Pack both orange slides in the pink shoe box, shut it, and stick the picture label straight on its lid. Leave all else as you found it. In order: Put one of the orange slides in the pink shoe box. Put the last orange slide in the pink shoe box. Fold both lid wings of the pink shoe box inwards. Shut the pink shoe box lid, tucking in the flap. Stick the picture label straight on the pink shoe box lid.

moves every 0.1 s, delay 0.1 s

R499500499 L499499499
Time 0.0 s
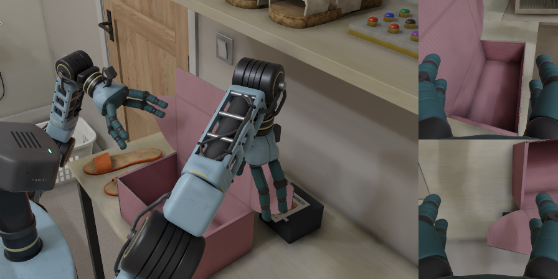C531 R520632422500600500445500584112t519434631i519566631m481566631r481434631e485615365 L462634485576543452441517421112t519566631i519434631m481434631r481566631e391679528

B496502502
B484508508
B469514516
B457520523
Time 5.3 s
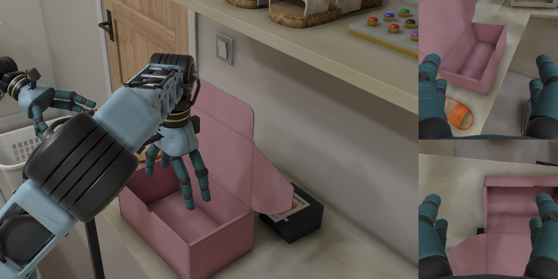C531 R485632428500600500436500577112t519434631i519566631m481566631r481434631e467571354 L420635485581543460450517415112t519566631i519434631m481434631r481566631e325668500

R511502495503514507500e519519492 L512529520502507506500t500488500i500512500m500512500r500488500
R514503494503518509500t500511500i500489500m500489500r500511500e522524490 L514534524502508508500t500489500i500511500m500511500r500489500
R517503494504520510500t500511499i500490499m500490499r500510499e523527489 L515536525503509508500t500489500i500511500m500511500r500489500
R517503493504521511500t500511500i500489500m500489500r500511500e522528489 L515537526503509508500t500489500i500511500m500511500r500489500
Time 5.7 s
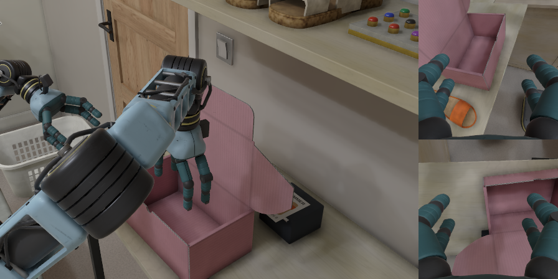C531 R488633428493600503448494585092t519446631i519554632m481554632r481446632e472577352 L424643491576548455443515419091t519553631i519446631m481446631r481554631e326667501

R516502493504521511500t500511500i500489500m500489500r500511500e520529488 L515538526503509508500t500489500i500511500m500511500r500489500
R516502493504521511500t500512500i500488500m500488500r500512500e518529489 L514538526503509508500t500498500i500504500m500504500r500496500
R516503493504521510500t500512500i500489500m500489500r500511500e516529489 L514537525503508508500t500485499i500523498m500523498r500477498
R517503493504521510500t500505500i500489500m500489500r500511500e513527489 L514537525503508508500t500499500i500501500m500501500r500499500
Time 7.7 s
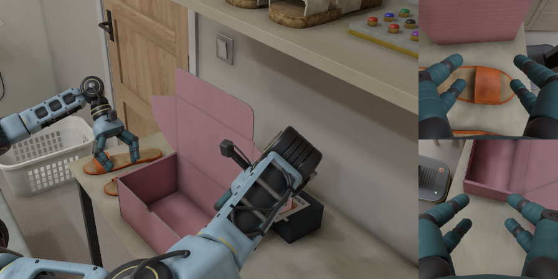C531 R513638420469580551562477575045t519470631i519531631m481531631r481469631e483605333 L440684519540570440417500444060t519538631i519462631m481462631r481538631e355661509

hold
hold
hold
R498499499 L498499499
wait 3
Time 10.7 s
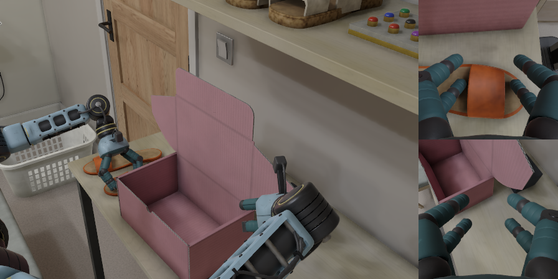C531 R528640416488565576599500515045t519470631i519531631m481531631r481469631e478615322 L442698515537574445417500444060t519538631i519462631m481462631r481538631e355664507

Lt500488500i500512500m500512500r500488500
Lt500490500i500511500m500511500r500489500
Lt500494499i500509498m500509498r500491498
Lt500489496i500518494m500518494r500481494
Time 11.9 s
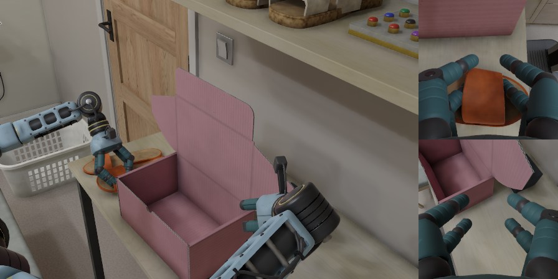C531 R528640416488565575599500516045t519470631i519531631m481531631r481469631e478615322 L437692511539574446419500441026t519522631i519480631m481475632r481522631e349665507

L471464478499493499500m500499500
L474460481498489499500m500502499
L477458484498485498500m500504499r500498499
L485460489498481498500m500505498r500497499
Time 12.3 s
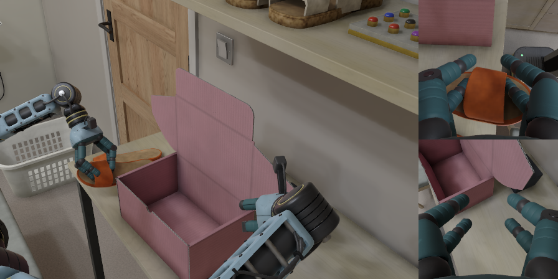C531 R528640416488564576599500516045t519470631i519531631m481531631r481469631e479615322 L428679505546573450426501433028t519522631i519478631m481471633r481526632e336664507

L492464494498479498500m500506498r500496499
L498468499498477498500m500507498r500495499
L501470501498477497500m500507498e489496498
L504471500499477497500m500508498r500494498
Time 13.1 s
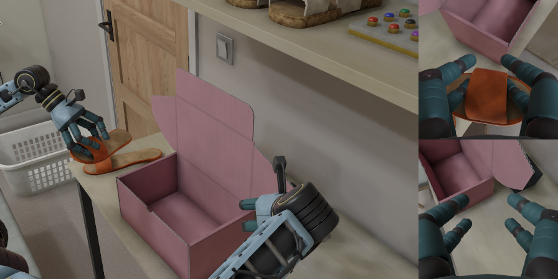C531 R528640416488565575599500516045t519470631i519531631m481531631r481469631e479614322 L429658503569570479470500405028t519522631i519478631m481474631r481526632e325659506

L535488484500476499500m500510498r500491498
L543493479500476499500e556509506
L549495476500476499500m500510498r500491498e569512501
L553497473500477500500m500510498r500490498e578510496
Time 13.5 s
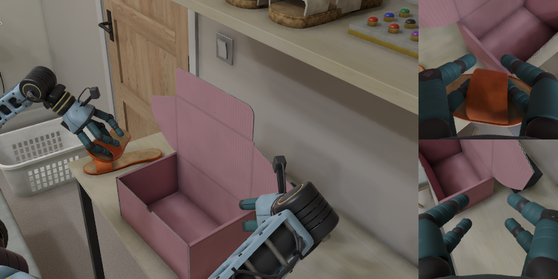C531 R528640416488565575599500515045t519470631i519531631m481531631r481469631e479614322 L442655498572569498498500400028t519522631i519478631m481476631r481525631e336659510

L555497472501477500500r500490497e581505490
R499499499 L555497472501477500500e580498485
L554497472501476500500r500490497e575485485
L554497471501476500500e570470487
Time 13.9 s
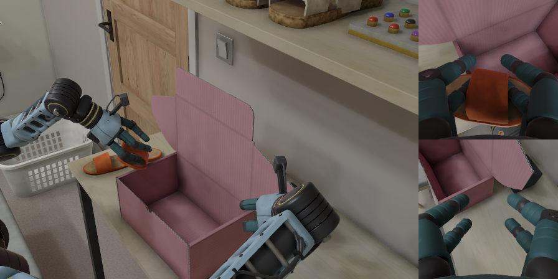C531 R528640416488565575599500515045t519470631i519531631m481531631r481469631e479615322 L461654490570569518525499403028t519522631i519478631m481478631r481523631e363661507

L554498472501477500500r500491498e566460486
L554499473501478500500e563453482
L553501474500479501500e559451475
L550503474500483501500e552453470
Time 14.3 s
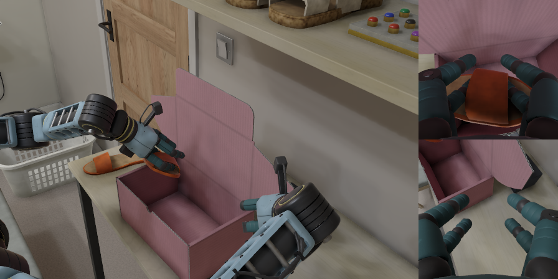C531 R528641415488565575599500515045t519470631i519531631m481531631r481469631e479615322 L480654481562570536551500414028t519522631i519478631m481478631r481522631e386650502

L545505476499488501500e544458467
L540508478499493502500e534464468
L535510480498497502500m500505498e529470468
L530510482498499502500r500494499
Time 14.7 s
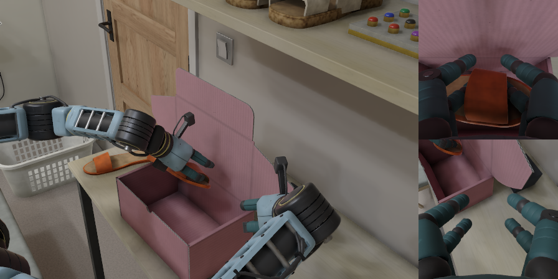C531 R528640415488565575599500515045t519470631i519531631m481531631r481469631e479615322 L496656473554571544563501422028t519522631i519478631m481480631r481521631e402635492

L524509485498500502500m500504499
L515506490m500503499r500495499
Lm500502499
Lr500496499
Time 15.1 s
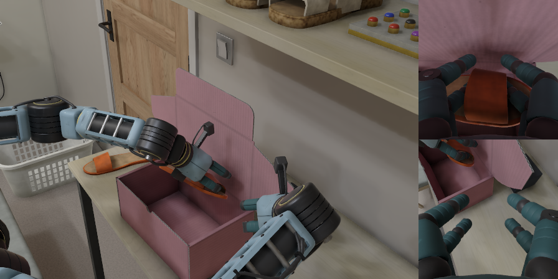C531 R528640415488565575599500515045t519470631i519531631m481531631r481469631e479615322 L505659468553573543563500423028t519522631i519478631m481480630r481520631e409630482

Lm500502500
Lm500502500r500497499
Lm500501500
Lr500498499
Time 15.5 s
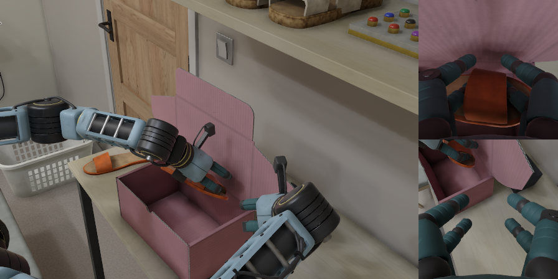C531 R528640415488565575599500515045t519470631i519531631m481531631r481469631e479615322 L505660468553573543563500422028t519522631i519478631m481479631r481520631e409630482

hold
L498508501r500499500
L498522502m500501500r500499500
L498537503499500501500r500499500
L499548503499500502500r500499500e499515497
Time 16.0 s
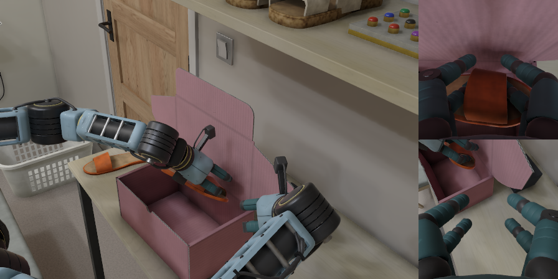C531 R528640415488564576599500515045t519470631i519531631m481531631r481469631e479615322 L505663468553573543563500422028t519522631i519478631m481479631r481521631e409631482

L499552503m500501500r500501500e499514496
L499552502499500502500
L498546501
L498539501498500501500
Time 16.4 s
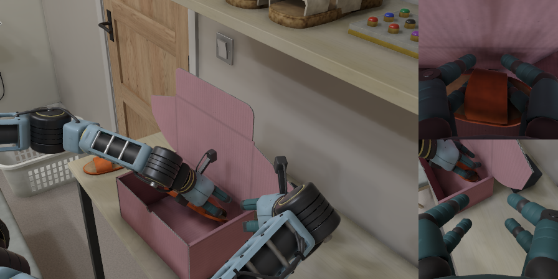C531 R528640415488565575599500515045t519470631i519531631m481531631r481469631e479615322 L505680469551575542563501423028t519522631i519478631m481478631r481522631e408637481

L497531500498500501500m500501499
L496525499
L495519498499500501500m500499500
L493515496
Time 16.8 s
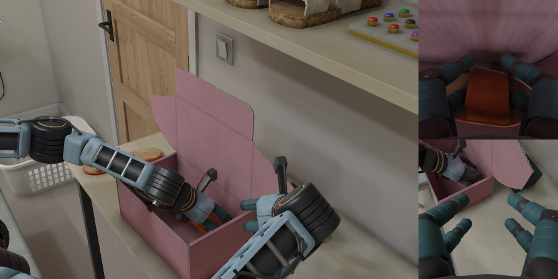C531 R528640415488565576599500515045t519470631i519531631m481531631r481469631e479615322 L505692469550576541563500423028t519522631i519478631m481479631r481522631e408642479

L495511498
L499509501m500499501
L502509504m500499501
L502508504499500501500r500500501
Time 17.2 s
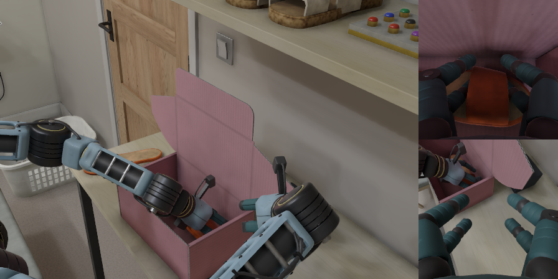C531 R528640415488564576599500515045t519470631i519531631m481531631r481469631e479614322 L504695468550576542563501422028t519522631i519478631m481478630r481522631e408643479

L500508504
Lm500499501
Lm500499501r500497501
Lt500503500i500497500m500496501r500499501
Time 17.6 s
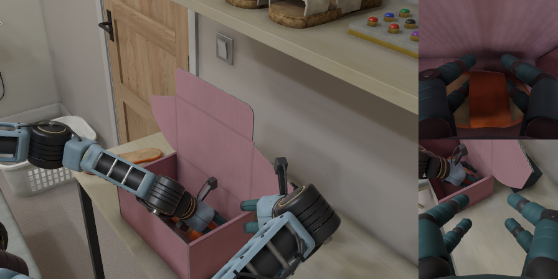C531 R528641415488564576599500515045t519470631i519531631m481531631r481469631e479614322 L505696468550576541563501422028t519522631i519478631m481477631r481525631e408643478

Lt500513500i500487500m500484500r500511500
Lm500481500r500512500
Lm500486499r500512499
Lr500504499
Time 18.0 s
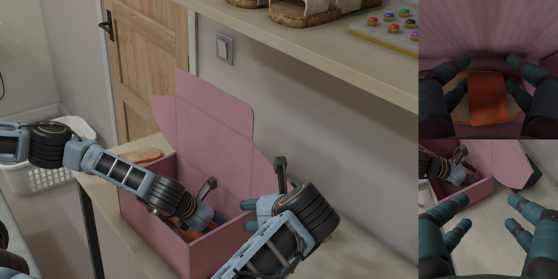C531 R528641416488565575599500516045t519470631i519531631m481531631r481469631e479614322 L505697469550577541563501422047t519532631i519469631m481467631r481532632e408644478

hold
Lm500502500
Lm500504500r500499500
hold
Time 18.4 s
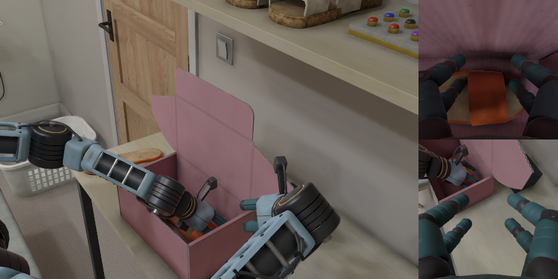C531 R528640415488564576599500516045t519470631i519531631m481531631r481469631e479615322 L505697469550577541563501422054t519535631i519465631m481460631r481536631e408644478

hold
hold
L498487499t500503500i500496500m500498500r500503500
L497474499
L496457498500500499500
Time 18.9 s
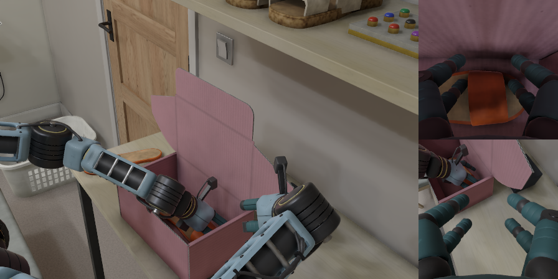C531 R528640415488565576599500515045t519470631i519531631m481531631r481469631e479615322 L505697469550577541563501422055t519536631i519464631m481463631r481536631e408643478

L495446497501500498500
L493438497502500498500t500501500
L491435499502499498500
L482439507501495498500
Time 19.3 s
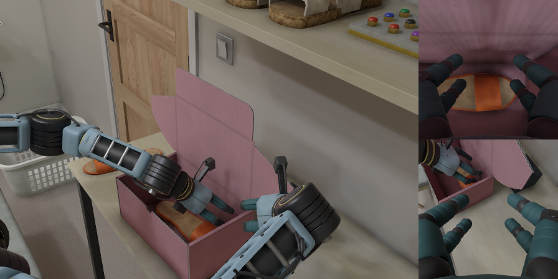C531 R528640415488564576599500516045t519470631i519531631m481531631r481469631e479615322 L504680468551575541563500422060t519538631i519462631m481462631r481538631e408636482

L472447518500489498500
L461463531498484499500e486491525
L454477540497480500500e482495528
L450487545496478501500e476491532
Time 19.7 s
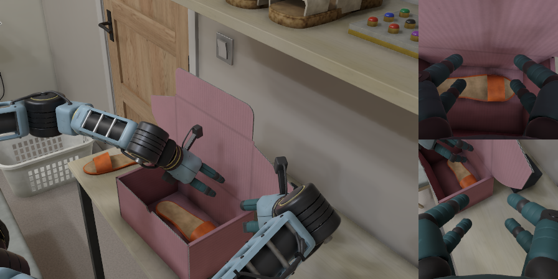C531 R528640415488564576599500516045t519470631i519531631m481531631r481469631e479614322 L496662473549574546570499429061t519539631i519461631m481462631r481539631e405629489

L449491547496477502500e476490530
L449494547496476502500e474486529
L449498547496476502500e472487528
Re501499502 L449501547496476502500e469483527
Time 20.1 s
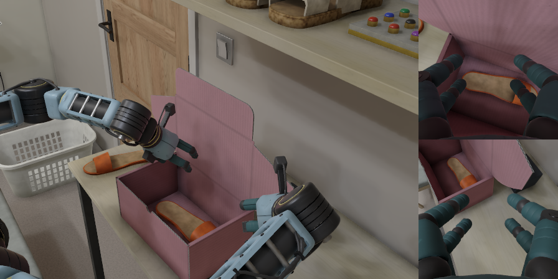C531 R528641415488564576599500516045t519470631i519531631m481531631r481469631e479615322 L479658488535577553586496449061t519539631i519461631m481462631r481539631e396626501

L448505547496476502500e467488525
L448510547496476502500e466492523
L449514547496477502500e465496521
L450518546496477502500e464498519
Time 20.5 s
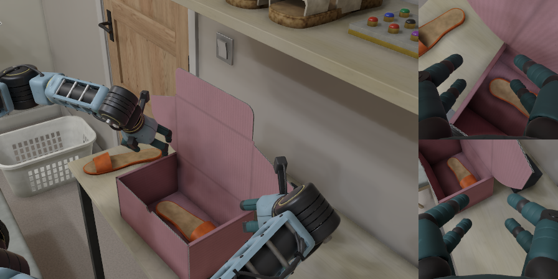C531 R528640415488564576599500515045t519470631i519531631m481531631r481469631e478615322 L462659504519580557596496474061t519539631i519461631m481462631r481539631e384622510

L451522546496478502500e464504517
L452525544496478501500
L453527543496479501500
L453529543497479501500
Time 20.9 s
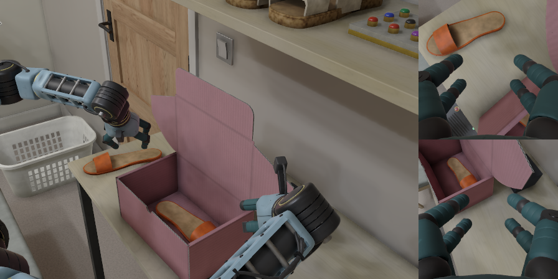C531 R528640415488564576599500515045t519470631i519531631m481531631r481469631e478614322 L445666520503583556600496500061t519539631i519461631m481462631r481539631e372623516

L454530542497479502500
L455530541497480502500
L458528539497481501500
L464524533497484501500
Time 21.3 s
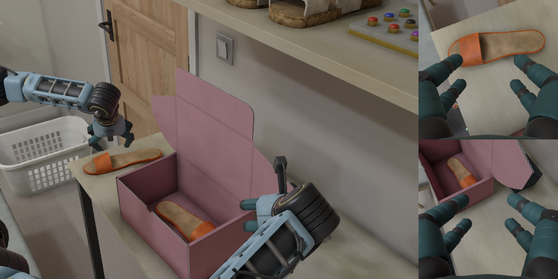C531 R528640415488564576599500515045t519470631i519531631m481531631r481469631e478614322 L430677534489585551597498524061t519539631i519461631m481462631r481539631e360627519

L472518525498488500500
L483511515499493500500
hold
hold
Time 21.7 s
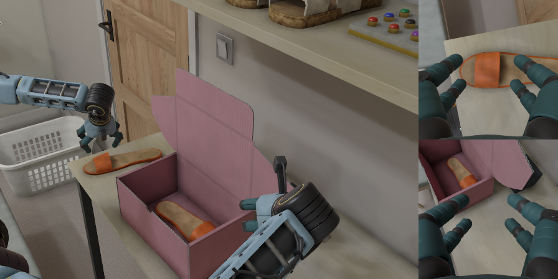C531 R528640416488565575599500515045t519470631i519531631m481531631r481469631e478614322 L419684544480587546592500539061t519539631i519461631m481462631r481539631e353629520

hold
L496507504498501499500
L494515508496501498500
L493521511495501498500
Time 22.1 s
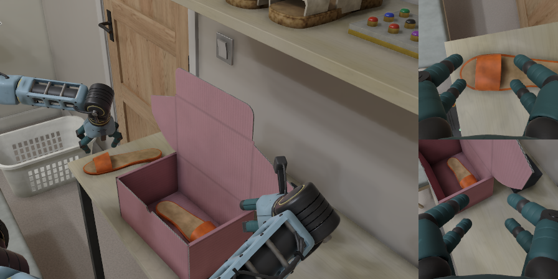C531 R528640415488565576599500515045t519470631i519531631m481531631r481469631e478614322 L419685545480587546592500540061t519539631i519461631m481462631r481539631e353630520

L494521510495501498500
L495520507
L496519505
L497518503
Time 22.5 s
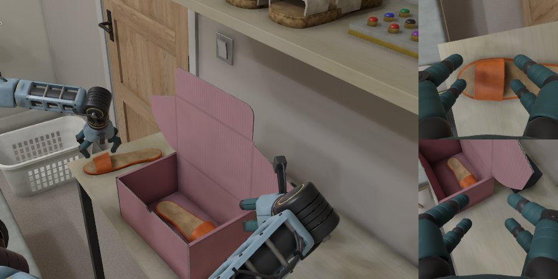C531 R528640416488565575599500515045t519470631i519531631m481531631r481469631e478614322 L417692548482590541592500539061t519539631i519461631m481462631r481539631e351632520

L497517503
L498511502
hold
hold
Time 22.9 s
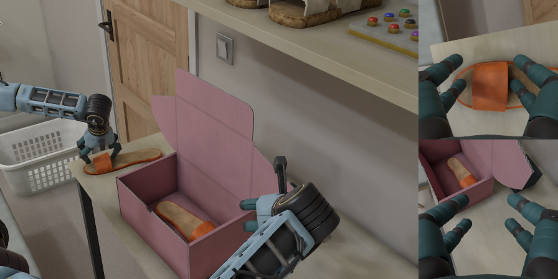C531 R528640415488565575599500515045t519470631i519531631m481531631r481469631e478614322 L416698549482590541592500539061t519539631i519461631m481462631r481539631e351634520

hold
L499500499t500494500i500506500m500506500r500494500
L500501500t500488500i500512500m500512500r500488500
Lt500488500i500512500m500512500r500488500
Lt500489500i500512500m500512500r500488500
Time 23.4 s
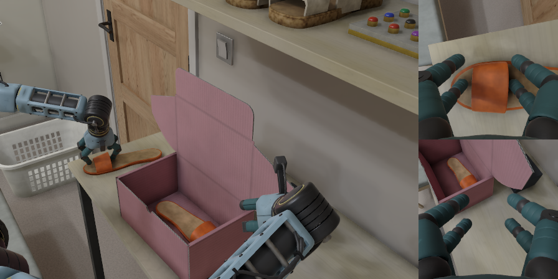C531 R528640415488565575599500515045t519470631i519531631m481531631r481469631e479614322 L416698549483590541592500539051t519533631i519466631m481466631r481534631e351634520

Lt500495499i500508499m500508499r500492499
Lt500489497i500517495m500518495r500483495
Lt500484493i500526489m500528489r500473489
Lt500484493i500525488m500530487r500471487
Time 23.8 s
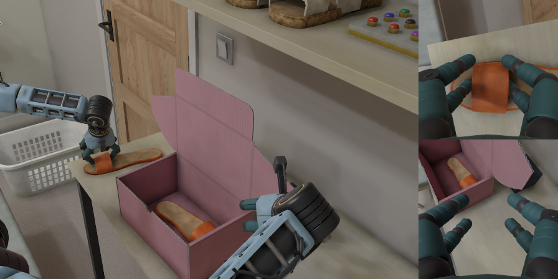C531 R528640415488565575599500515045t519470631i519531631m481531631r481469631e478614322 L417699550483590541592500539026t519522630i519479630m481474631r481525631e351634520

Lt500493497i500512494m500527489r500475490
Lt500512506i500482508m500503501r500500502
Lt500512506
L498497499t500510504m500504501r500500503
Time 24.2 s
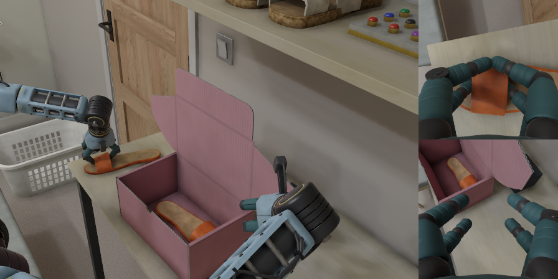C531 R528640416488565575599500515045t519470631i519531631m481531631r481469631e478614322 L417699550482590541592500539001t519512627i519495624m481475631r481522629e351634520

L494489495500501500500
L488479490500502500500m500506499r500496501
L483469485500503500500m500507498
L480462482501503500500r500494498
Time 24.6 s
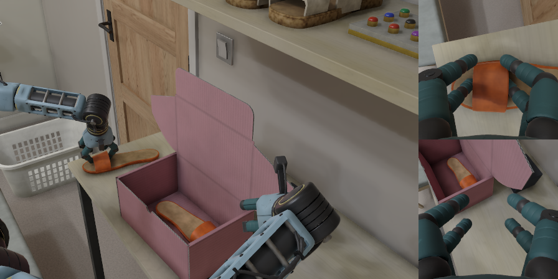C531 R528640416488565575599500515045t519470631i519531631m481531631r481469631e478614322 L415696548483590541593500538027t519522631i519479631m481475632r481526633e349633520

L480458481501504500500m500507498r500493498
L482457480501505500500m500507498r500492497
L486454478500507500500m500508498r500491497
L491451475501509501500r500491497
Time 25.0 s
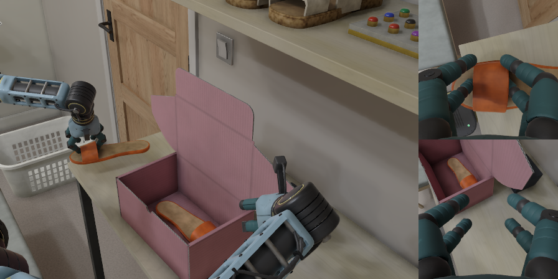C531 R528640415488564576599500516045t519470631i519531631m481531631r481469631e478614322 L409683542485589543594500533027t519522631i519479631m481476632r481526633e340629520

L499448471501513501500m500509498r500491497
L508447468501516501500r500491497e506482500
L517447465501520500500m500510497r500491497
L524450463501522500500r500490497
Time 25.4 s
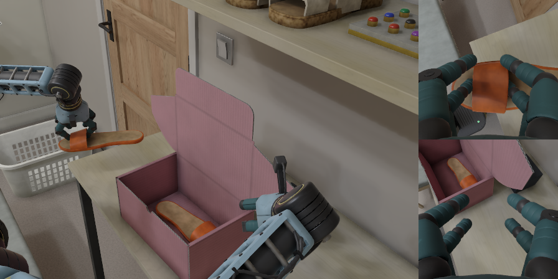C531 R528640416488565575599500516045t519470631i519531631m481531631r481469631e479614322 L408666533491588546598500520027t519522631i519479631m481476632r481524631e338624520

L530457462501523500500m500511497e527475500
L534466462500524501500e530469498
L539477462499524501500m500511497r500490498e533473497
L543486462498524501500m500512497r500489498e537482496
